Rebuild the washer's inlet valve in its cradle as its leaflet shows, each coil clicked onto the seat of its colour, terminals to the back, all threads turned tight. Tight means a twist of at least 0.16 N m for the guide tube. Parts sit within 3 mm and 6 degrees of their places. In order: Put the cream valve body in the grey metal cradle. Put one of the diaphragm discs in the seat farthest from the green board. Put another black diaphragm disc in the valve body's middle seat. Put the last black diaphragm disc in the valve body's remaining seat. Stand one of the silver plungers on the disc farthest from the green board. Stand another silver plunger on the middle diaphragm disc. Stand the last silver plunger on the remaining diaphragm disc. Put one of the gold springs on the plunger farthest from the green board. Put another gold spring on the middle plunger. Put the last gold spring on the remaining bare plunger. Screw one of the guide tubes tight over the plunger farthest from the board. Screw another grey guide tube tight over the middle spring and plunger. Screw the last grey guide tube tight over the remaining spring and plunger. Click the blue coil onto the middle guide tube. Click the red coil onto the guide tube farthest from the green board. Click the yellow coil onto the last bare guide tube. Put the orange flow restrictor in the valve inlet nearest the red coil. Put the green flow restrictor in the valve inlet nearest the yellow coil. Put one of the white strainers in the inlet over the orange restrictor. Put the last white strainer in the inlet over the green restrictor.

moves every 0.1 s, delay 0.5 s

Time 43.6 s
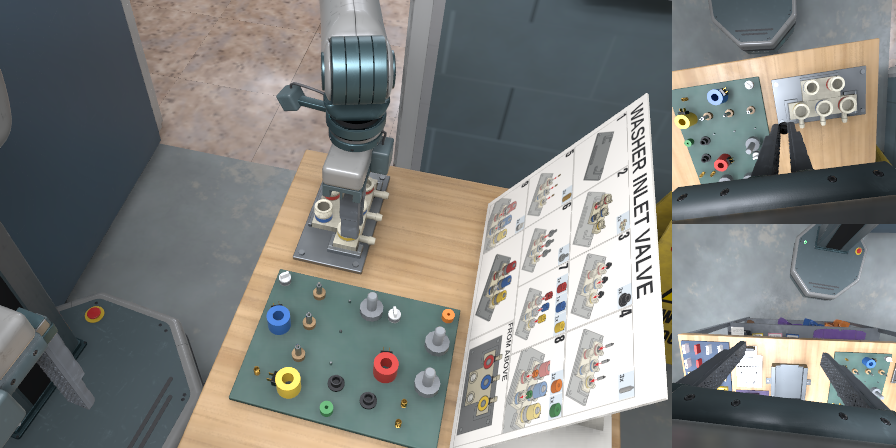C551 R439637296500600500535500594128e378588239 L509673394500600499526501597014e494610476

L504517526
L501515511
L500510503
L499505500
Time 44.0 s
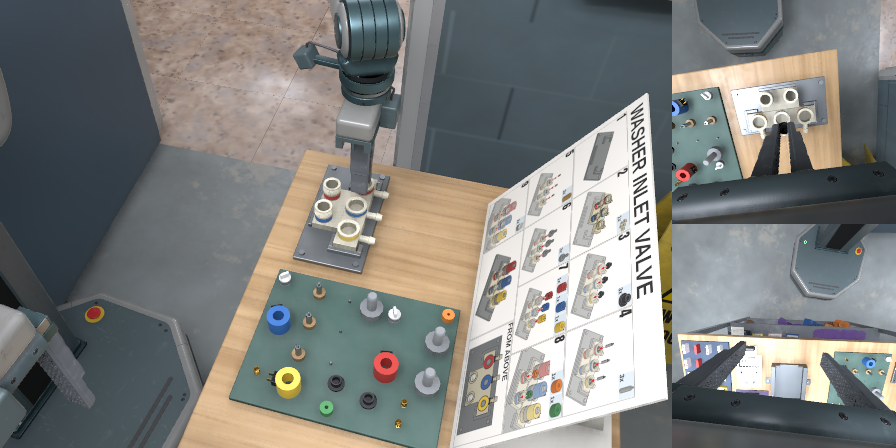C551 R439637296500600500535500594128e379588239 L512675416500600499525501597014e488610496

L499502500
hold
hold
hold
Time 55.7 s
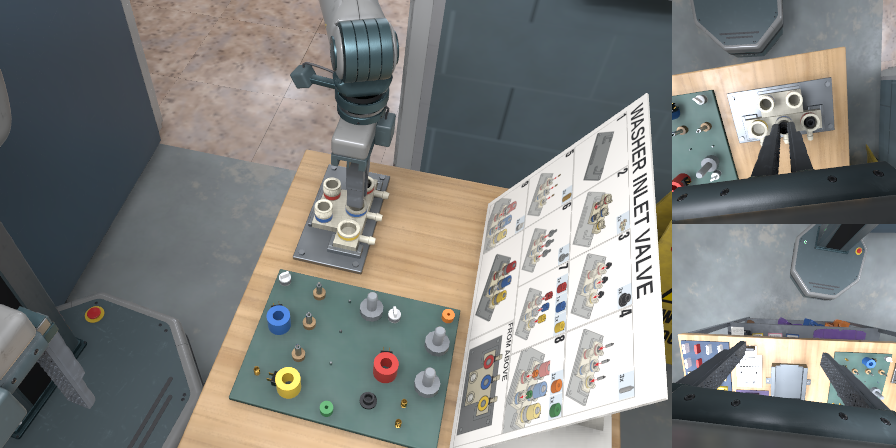C551 R439637296500600500535500594128e379588239 L510681413500600500526500597014e488615495

L499506501e500501500
L499505501e500501500
L499505501
L499506500
L499506500
hold
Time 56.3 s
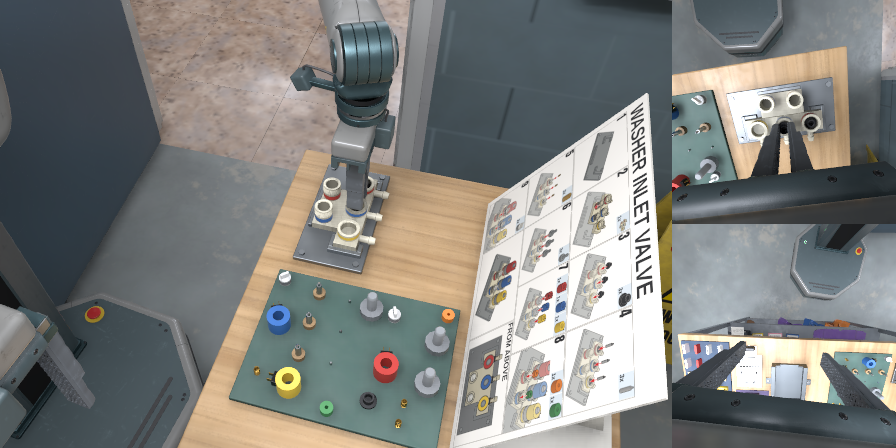C551 R439637296500600500535500594128e379588239 L510683413500600500526500597014e488615495

L499499500
hold
hold
hold
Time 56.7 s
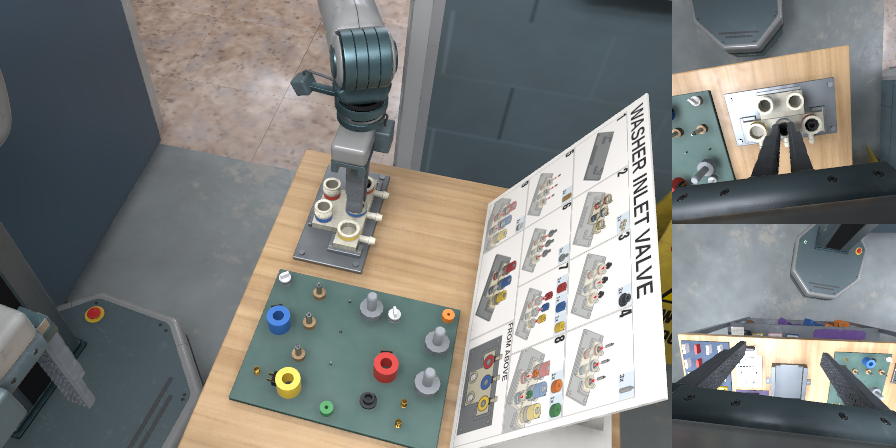C551 R439637296500600500535500594128e379588239 L510685413500600500526500597014e488615495

hold
hold
hold
L499499501500500500510
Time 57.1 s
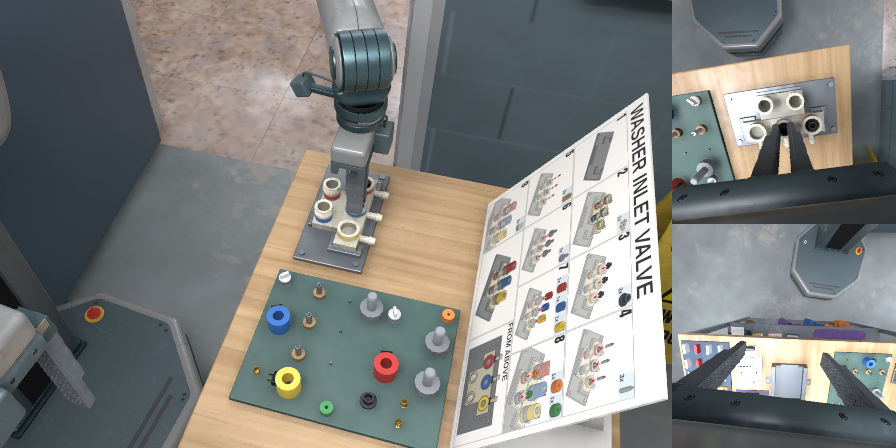C551 R439637296500600500535500594128e379588239 L510685413500600500526500597014e488615495

L499499501500500500506
hold
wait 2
L499498500
L499495500
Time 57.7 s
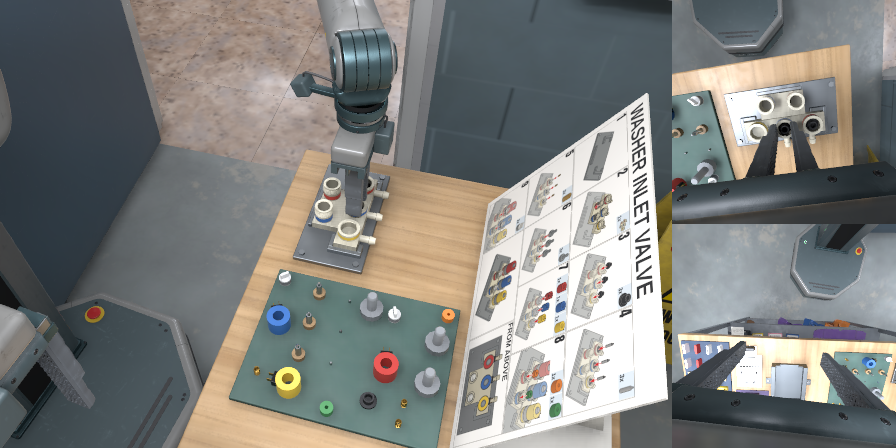C551 R439637296500600500535500594128e379588239 L510685413500600500526500597024e488615495

L499489500
L500482497
L500475485500501500500
L500473469
L501478451500503500500
L501487439500503500503
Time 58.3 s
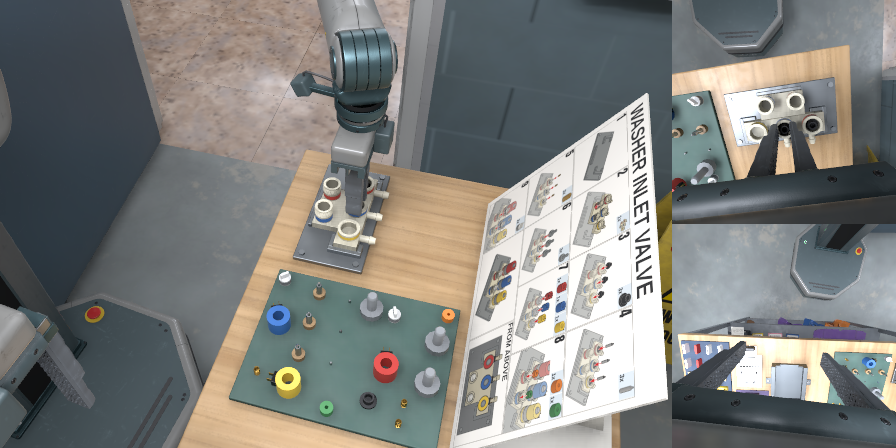C551 R439637296500600500535500594128e379588239 L510684413500600500526500597020e488615495

L502493432500505500500
L502496430500505499500
L501498430500506499500
L501498430499505499504
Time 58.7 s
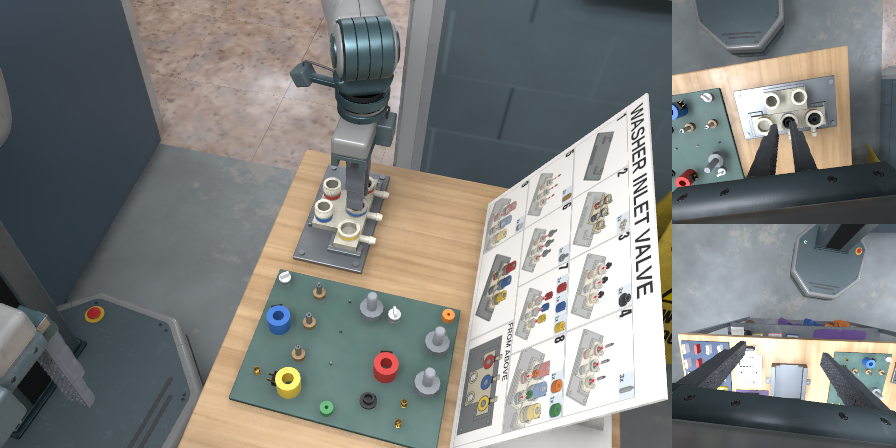C551 R439637296500600500535500594128e379588239 L511678409500600500527500596020e489612492

L501498430499505499500
L502498430499505499500
L502499430499506499500
L502500431499505499500
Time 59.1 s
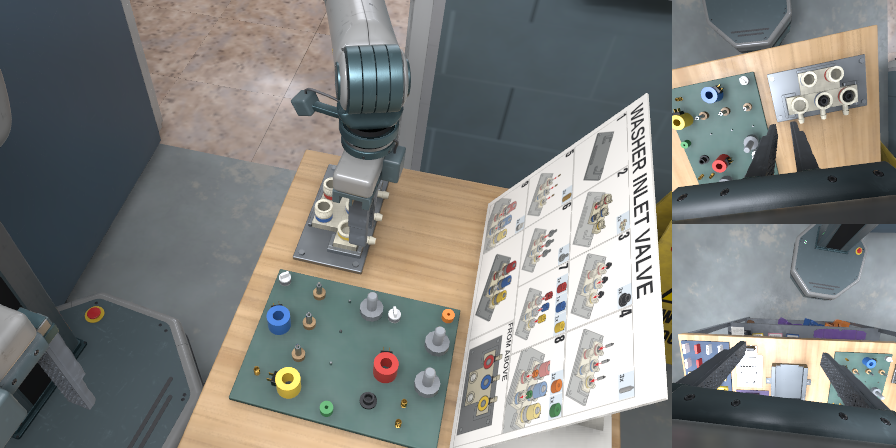C551 R439637296500600500535500594128e379588239 L512674388499600500531500595023e495612471

L501502436499504499500
L501505446499503499500
L501508462
L501509477
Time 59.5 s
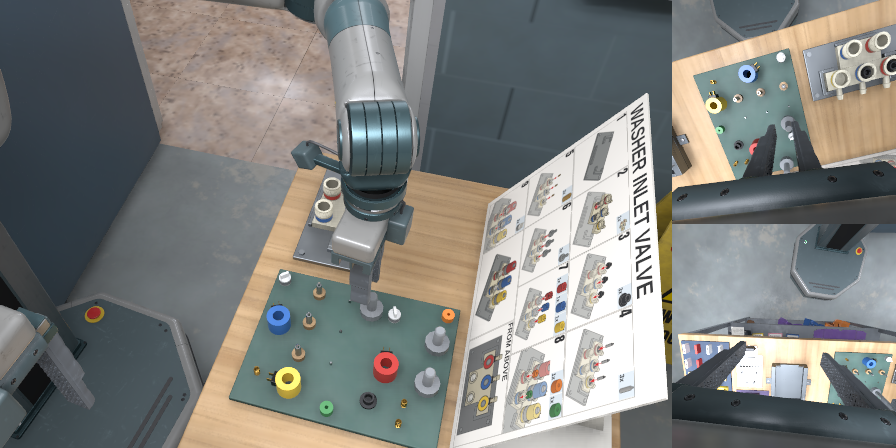C551 R439637296500600500535500594128e379588239 L512674365499600500537500593027e497611448

L501508490
L500506496
hold
hold
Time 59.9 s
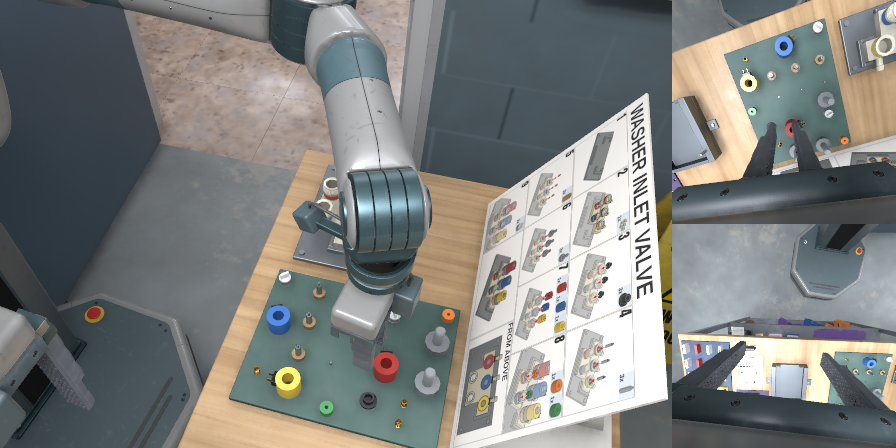C551 R439637296500600500535500594128e379588239 L513675343499600500541500591027e493610426

hold
hold
hold
hold
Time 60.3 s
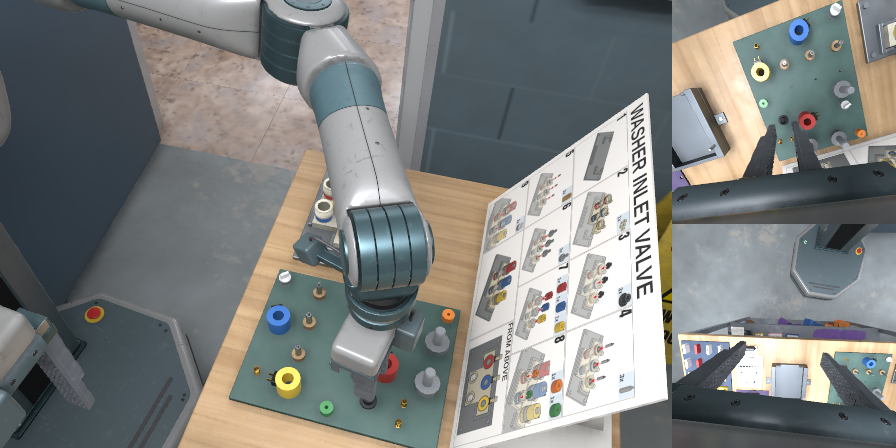C551 R439637296500600500535500594128e379588239 L514678336500600500542500591027e491612419

hold
L500498502
L500498503
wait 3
L498505500
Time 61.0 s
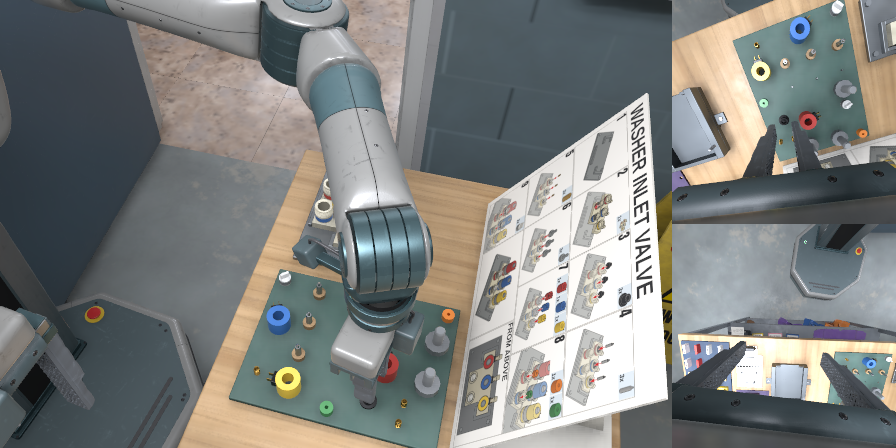C551 R439637296500600500535500594128e379588239 L514678336500600500542500591027e491612419

L498513500
L498522500501500500500
L499527501
L499526501
L499520501
